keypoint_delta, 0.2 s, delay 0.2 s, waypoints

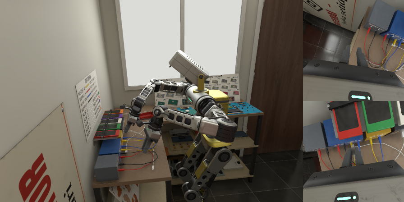R -195 571 1046, -48 88 -3, -7 0 100, 11. L -65 535 779, -42 90 -9, -22 0 97, 21. Base. Camera 740, -2 34 94, 100 6 0

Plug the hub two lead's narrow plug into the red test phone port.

R490501499499499510500499489 L500500500 B500500500
